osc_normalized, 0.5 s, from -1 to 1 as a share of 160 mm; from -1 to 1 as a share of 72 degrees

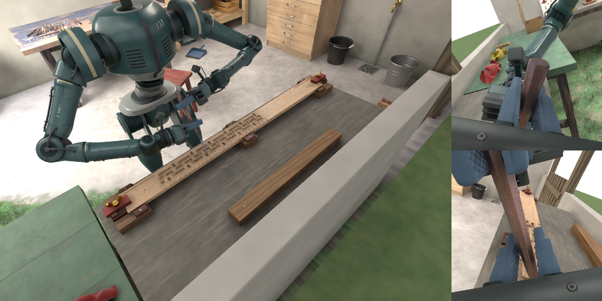R 330 23 965, 3 100 -6, 85 1 53, 19. L 284 -19 1038, 6 -99 -11, -85 1 -53, 14. Base. Camera 985 -345 1576, -55 41 -73, 65 76 -6

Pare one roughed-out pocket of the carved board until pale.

[0.000, 0.000, 0.000, 0.000, 0.000, 0.000, 0.99, 0.000, 0.000, 0.000, -0.001, 0.002, 0.000, 0.09, 0.000, 0.000, 0.000]
